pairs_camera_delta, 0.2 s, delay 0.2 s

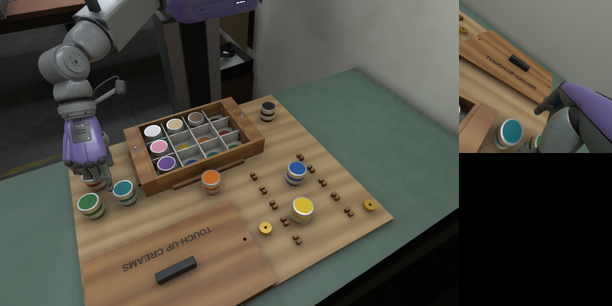R -264 45 579, 0 66 75, 28 72 -63, 31, tips 15 13 122, 15 83 123, 7 36 85, -8 31 77, -18 31 69. Base. Camera 1384, 0 -66 -75

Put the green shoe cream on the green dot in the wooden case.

position x=-55 y=+43 z=-6 rotation rx=+0.2 ry=-12.2 rz=-14.1 grip=+1 thumb thumb_x=+0 thumb_y=-1 thumb_z=+0 index index_x=+0 index_y=+1 index_z=+0 middle middle_x=+0 middle_y=+1 middle_z=+2 ring ring_x=+0 ring_y=+0 ring_z=+0 little little_x=+0 little_y=+1 little_z=+1 | base forward=+0 left=+0 turn_left=+0.0
